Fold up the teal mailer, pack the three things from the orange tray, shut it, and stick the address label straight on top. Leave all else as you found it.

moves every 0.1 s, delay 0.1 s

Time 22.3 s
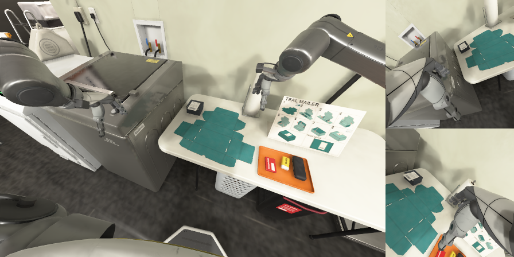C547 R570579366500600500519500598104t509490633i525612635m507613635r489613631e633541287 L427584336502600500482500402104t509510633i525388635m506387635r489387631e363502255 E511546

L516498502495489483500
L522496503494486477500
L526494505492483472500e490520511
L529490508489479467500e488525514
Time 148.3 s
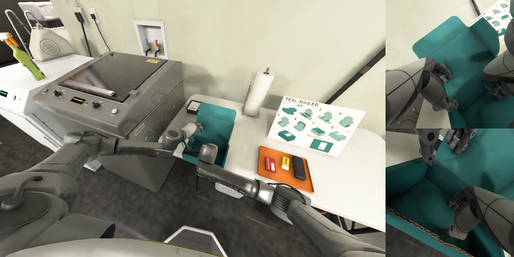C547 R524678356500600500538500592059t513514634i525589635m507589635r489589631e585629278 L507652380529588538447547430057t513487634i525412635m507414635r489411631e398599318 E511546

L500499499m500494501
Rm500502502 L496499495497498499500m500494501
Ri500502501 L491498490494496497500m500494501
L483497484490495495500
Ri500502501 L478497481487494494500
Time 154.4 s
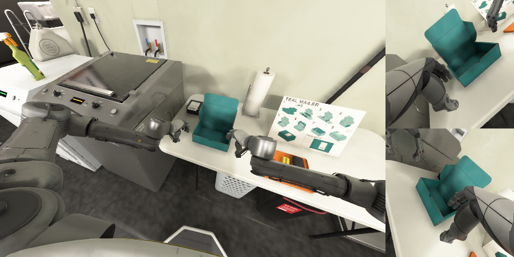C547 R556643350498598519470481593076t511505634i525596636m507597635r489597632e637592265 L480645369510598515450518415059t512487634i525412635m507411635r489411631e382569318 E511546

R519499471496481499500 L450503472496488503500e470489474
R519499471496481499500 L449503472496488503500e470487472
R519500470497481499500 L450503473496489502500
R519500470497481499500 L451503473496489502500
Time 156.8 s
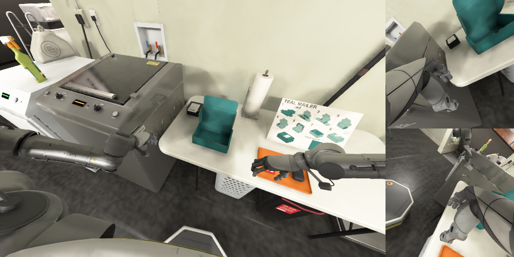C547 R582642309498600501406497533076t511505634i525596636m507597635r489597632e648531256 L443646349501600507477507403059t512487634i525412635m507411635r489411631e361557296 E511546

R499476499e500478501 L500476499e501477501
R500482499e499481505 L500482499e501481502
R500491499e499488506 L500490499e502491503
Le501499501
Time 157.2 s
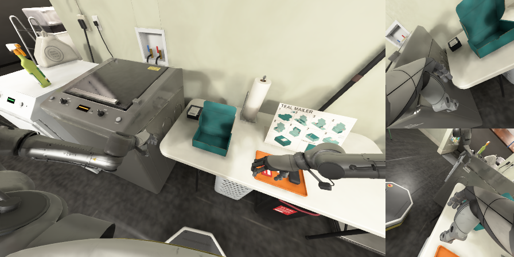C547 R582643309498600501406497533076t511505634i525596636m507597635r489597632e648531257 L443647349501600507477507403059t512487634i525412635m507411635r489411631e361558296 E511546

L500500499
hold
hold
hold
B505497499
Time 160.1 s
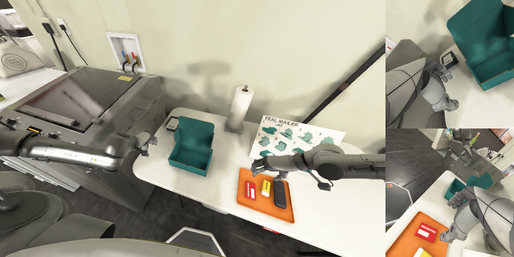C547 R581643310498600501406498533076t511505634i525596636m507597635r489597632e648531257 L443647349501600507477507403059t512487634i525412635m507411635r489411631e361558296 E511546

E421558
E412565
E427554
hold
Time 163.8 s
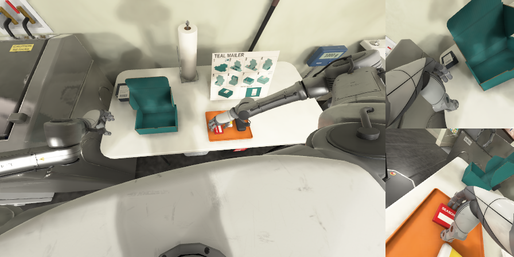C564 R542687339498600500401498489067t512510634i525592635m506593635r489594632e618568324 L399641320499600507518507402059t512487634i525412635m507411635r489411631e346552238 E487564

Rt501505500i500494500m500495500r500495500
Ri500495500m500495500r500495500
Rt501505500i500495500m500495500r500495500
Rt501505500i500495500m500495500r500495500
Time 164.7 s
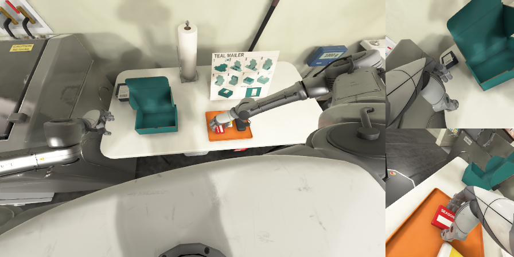C564 R542687339498600500401498490056t512510634i525581635m506582635r489582632e618568324 L399640320499600507518507402059t512487634i525412635m507411635r489411631e345552238 E487564

Rt502524498i499491499m500496499r500497499
Rt502524498i499490499m500495499r500498500
Rt502524497m500494499
Rt502524497i499489498
Rt502524497r500497499
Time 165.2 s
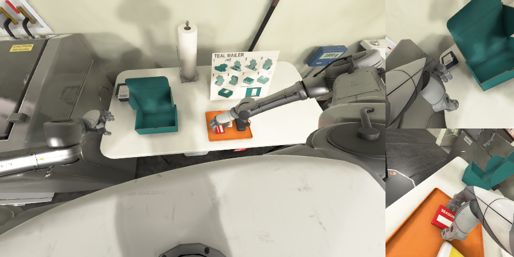C564 R543687339499600500401499490053t512512634i525580635m506582635r489583631e618568324 L399640320499600507518507402059t512487634i525412635m507411635r489411631e345552238 E487564

R497500497t502524497
R497493497t502524497
R497483497t502524497r500498500
R496468498500501501500t502524497
R492457497500503501500t502524497
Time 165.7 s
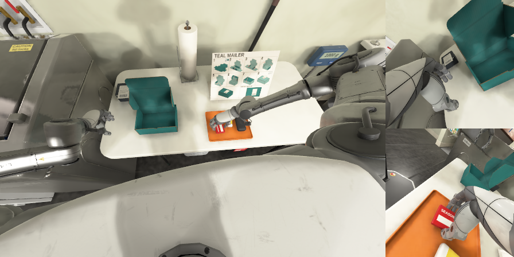C564 R542680339498600500401498490053t512512634i525581635m506582635r489583631e621564322 L399640320499600507518507402059t512487634i525412635m507411635r489411631e345552237 E487564

R486455496500506501500t501524497
R481459496500509500500t501524497
R479467497500513500500t501523497
R479474498500516501500t501523497
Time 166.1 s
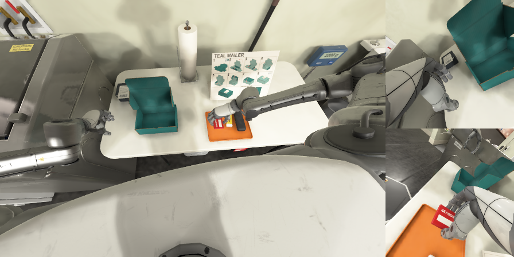C564 R535664338498600500400498502053t512513634i525581635m506582635r489583631e628564314 L399640320499600507518507402059t512487634i525412635m507411635r489411631e345552238 E487564

R481481498500518501500t501523497
R482486498500518501500t501523497
R483489499501518501500t501523497
R484491499501519500500t501523497
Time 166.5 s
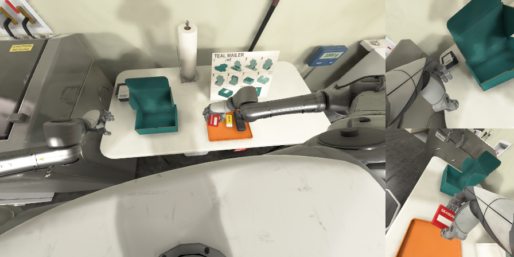C564 R527657338498600500404498527053t512513634i525581635m506582635r489583631e630576306 L399640320499600507518507402059t512487634i525412635m507411635r489411631e345552238 E487564

R485492498501519500500t501523497
R485493498500519500500t501523497
R484494498500519500500t501523497
R484495498501519500500t501523497
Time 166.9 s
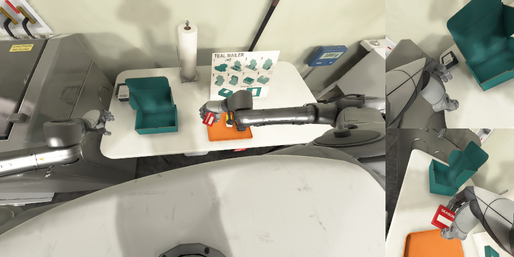C564 R521654338498600501415498553053t512513634i525581635m506582635r489583631e627590302 L399640320499600507518507402059t512487634i525412635m507411635r489411631e345552238 E487564

R483496498501519500500t501523497
R482496497501519500500t501523497
R481496498501518500500t501523497
R480497498500518500500t501523497
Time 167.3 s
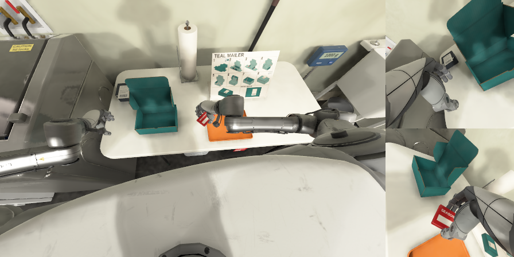C564 R514652338498600502432497574053t512513634i525581635m506582635r489583631e619604299 L399640320499600507518507402059t512487634i525412635m507411635r489411631e345552238 E487564

R478497498500518500500t501523497e464531504
R475498497500518499500t501523497
R472498497501518499500t501523497
R470499497501518499500t500523497
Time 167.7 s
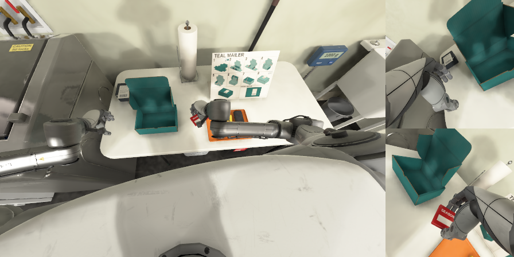C564 R504651338499600502454497589053t512513634i525581635m506582635r489583631e603617299 L399640320499600507518507402059t512487634i525412635m507411635r489411631e345552238 E487564

R466500497500518500500t500523497
R460501497500517500500t500523497e438523505
R454501498500517499500t500523497e432519506
R449501500500516499500t500523497e428514505
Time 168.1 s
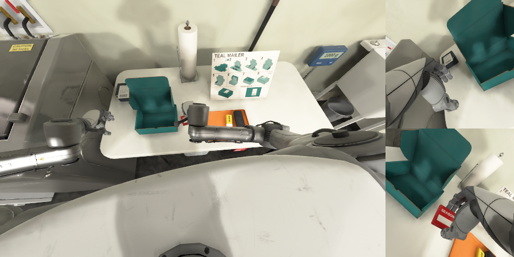C564 R491651337499600502475497597053t512513634i525581635m506582635r489583631e586626300 L399640320499600507518507402059t512487634i525412635m507411635r489411631e346552238 E487564

R446501501500512500500t500523497e431508505
R445502503501508500500t500523497e437502506
R448502507t500523497e444496507
R453503511t500523497e453492509
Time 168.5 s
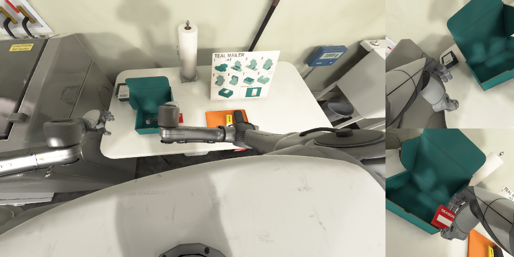C564 R466653339500600502492498600053t512513634i525581635m506582635r489583631e553629303 L399640320499600507518507402059t512487634i525412635m507411635r489411631e346552238 E487564

R464505519t500523497e466489511
R475508526t500523497e478489512
R488508526t500523497e489490510
R496506520t500523497e496493508
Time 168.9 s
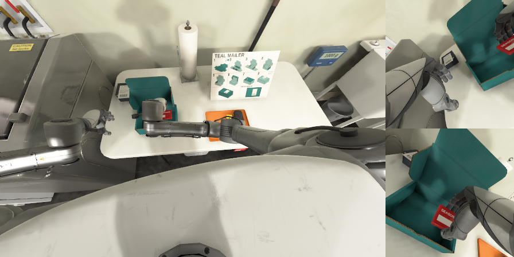C564 R455656349501600502492498600053t512513634i525581635m506582635r489583631e542625307 L399640320499600507518507402059t512487634i525412635m507411635r489411631e346552238 E487564

R500502511t500523497
Rt500523497i500489498
Rt500523497
Rt500523497
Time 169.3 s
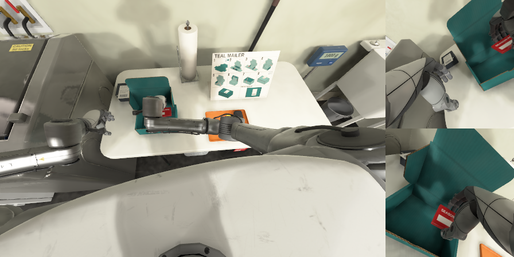C564 R454657352500600503491497600053t512513634i525581635m507582635r489583631e542624308 L399641320499600507518507402059t512487634i525412635m507411635r489411631e346552238 E487564

Rt500523497
Rt500523497
R502500500t500523497
Rt500523497
R502499500t500523497
Rt500523497
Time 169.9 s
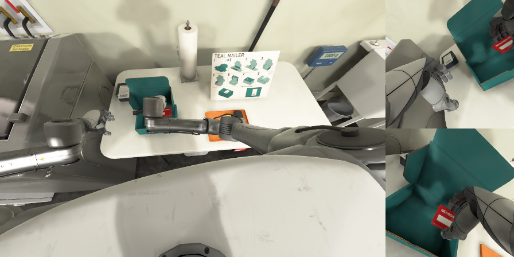C564 R454657352500600503491497600053t512513634i525581635m507582635r489583631e542624308 L399641320499600507518507402059t512487634i525412635m507411635r489411631e346552238 E487564

Rt500523497
Rt500523497
R501503499t500523497
R501510500t500523497
R501521502t500523497
R501532503t500523497
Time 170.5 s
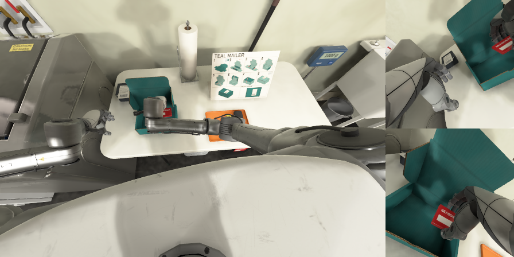C564 R454660352500600503491497600053t512513634i525581635m507582635r489583631e543625307 L399641320499600507518507402059t512487634i525412635m507411635r489411631e346552238 E487564

R501539503t500523497
R501541502t500523497e499504494
R501539501t500523497e498503495
R502534501t500523497e497503495
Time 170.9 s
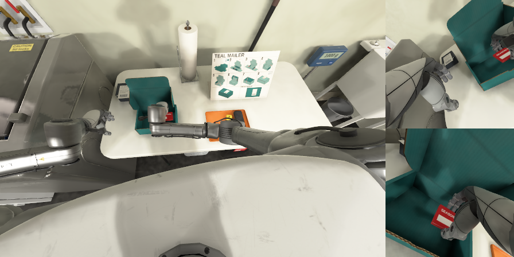C564 R454677353500600503491497600053t512513634i525581635m507582635r489583631e542627304 L399641320499600507518507402059t512487634i525412635m507411635r489411631e346552238 E487564

R501526500t500523497e496503495
R501518499t500523497e496502496
R501509499t500523497e497501498
Rt500523497
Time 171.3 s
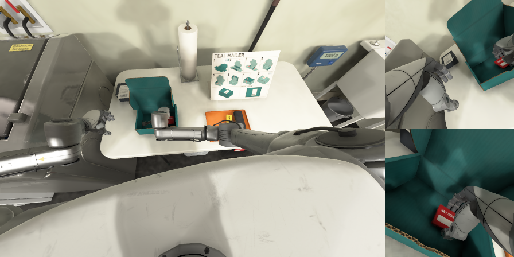C564 R454687354500600503491497600053t512513634i525581635m507582635r489583631e542628302 L399641320499600507518507402059t512487634i525412635m507411635r489411631e346552238 E487564

R501501499t500523497
Rt500523497
R501501499500501500500t500523497
Rt500523497
Rt500523497
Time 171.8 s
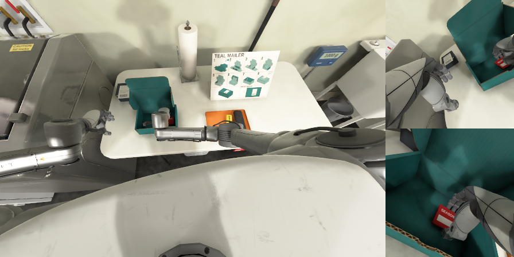C564 R454687354500600502492498600053t512513634i525581635m507582635r489583631e541628302 L399641320499600507518507402059t512487634i525412635m507411635r489411631e346552238 E487564

Rt500512499i499494499m500497499r500499500
Rt500499500i500499500m500499500r500499500
Ri500501500m500501500r500501500
Rt500499500
Rt500499500i500501500m500501500r500501500
Ri500501500m500501500r500502500
Rt499495500i500504500m500504500r500504500
hold
Rt499494500i500502500
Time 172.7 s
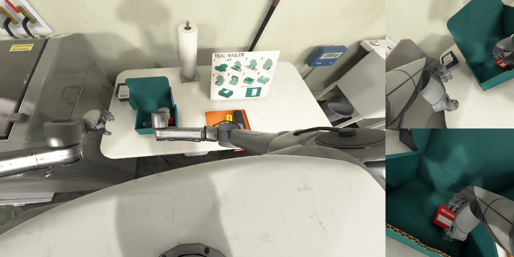C564 R454687354500600502492498600059t512511634i525585636m507587636r489588632e541628302 L399640320499600507518507402059t512487634i525412635m507411635r489411631e346552238 E487564

Rt499494500
Rt499494500
Rt499494500
R502496499
R502488499
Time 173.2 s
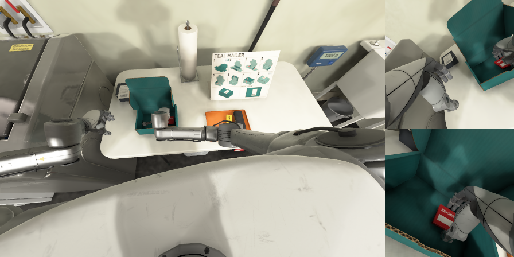C564 R454687354500600502492498600066t511505634i525587635m507588636r489589632e541628302 L399641320499600507518507402059t512487634i525412635m507411635r489411631e346552238 E487564

R501475499t500502500i500502500m500501500r500501500
R501463499t501506500i500503500
R501456497t501508500e501493511
R501453495i499501500e500492512
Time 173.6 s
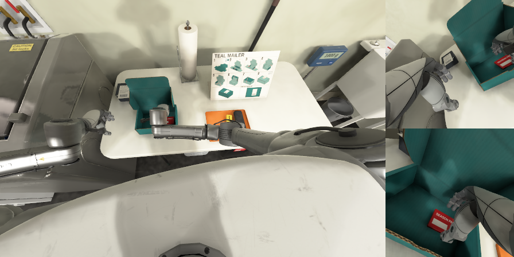C564 R454676354500600503492497600065t512508634i526589635m507589636r489589632e543627303 L399640320499600507518507402059t512487634i525412635m507411635r489411631e346552238 E487564

R502456489e499495508
R502464480
R507472474t500501500
R513477472
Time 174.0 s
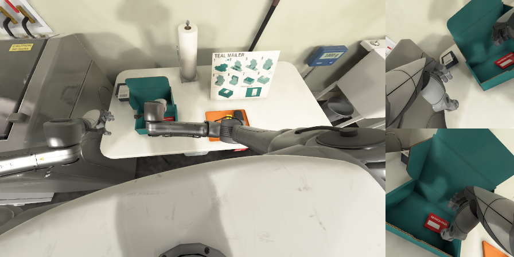C564 R455658346499600503492497600061t512512634i525589635m507589636r489590632e544627305 L399640320499600507518507402059t512487634i525412635m507411635r489411631e346552238 E487564

R523482475
R532488481e525506495
R538493488e531504497
R538496493499499499500
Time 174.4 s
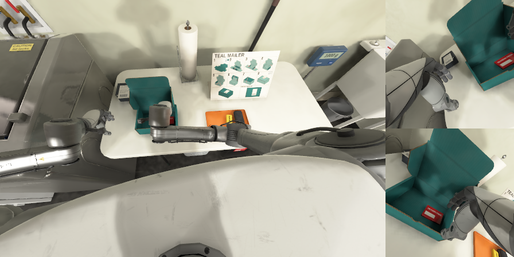C564 R467653339499600503492497600061t512512634i525589635m507589636r489590632e553629302 L399640320499600507518507402059t512487634i525412635m507411635r489411631e346552238 E487564

R541497496500497499500
R549498499500495500500e551498497
R555498502500492500500e562492499
R557498506499488500500e568485499
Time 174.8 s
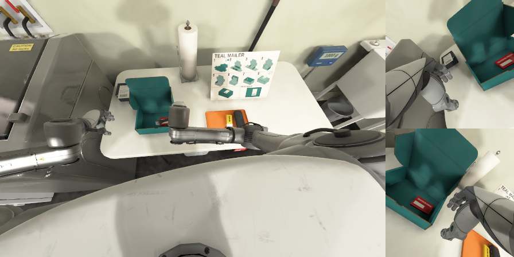C564 R486652338499600503485497599061t512512634i525589635m507589636r489590632e574629300 L399640320499600507518507402059t512487634i525412635m507411635r489411631e346552238 E487564

R557498508499485499500e571478498
R555498509500484500500e572470497
R552499509500483500500
R548500508500482500500
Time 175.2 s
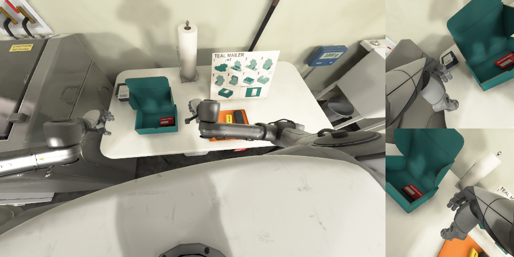C564 R508651342499600503462497593061t512512634i525589635m507589636r489590632e603617299 L399640320499600507518507402059t512487634i525412635m507411635r489411631e346552238 E487564

R544501507500482500500
R539502507500482501500
R535503507499482501500
R532504506499482500500
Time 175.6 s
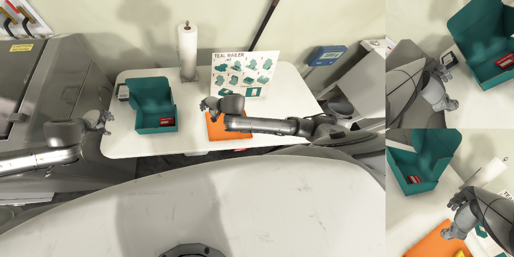C564 R524652345499600502439497579061t512512634i525589635m507589636r489590632e624600296 L399640320499600507518507402059t512487634i525412635m507411635r489411631e345552238 E487564

R530505505500482500500
R528505505500482501500
R527506504500482501500
R526506505500481500500
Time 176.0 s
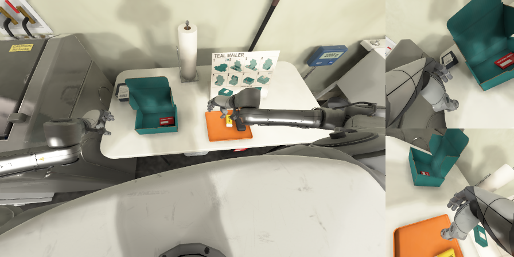C564 R536654347498600502421497561061t512512634i525589635m507589636r489590632e635583295 L399640320499600507518507402059t512487634i525412635m507411635r489411631e345552238 E487564

R525506505499481500500
R525507505499482500500
R526508505499482500500
R526510504499481500500e494453527
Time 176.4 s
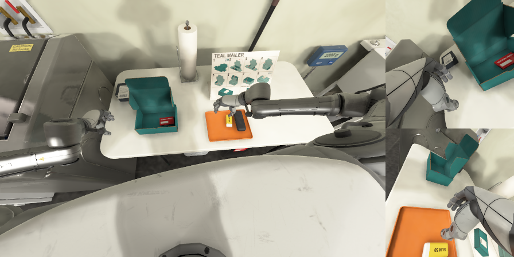C564 R546658349498600501407498537061t512512634i525589635m507589636r489590632e637567301 L399640320498600507518507402059t512487634i525412635m507411635r489411631e345552238 E487564

R527512505500483500500
R527515507500486500500e485465529
R526517506500488499500e486483522
R520516504499490499500
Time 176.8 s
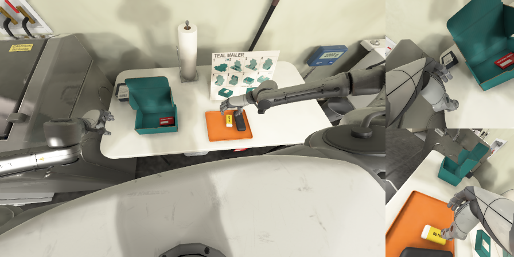C564 R556663351497600501402497518061t512512634i525589635m507589636r489590632e634554309 L399640320498600507518507402059t512487634i525412635m507411635r489411631e345552238 E487564

R515513501499492500500
R509508500499495500500
hold
hold
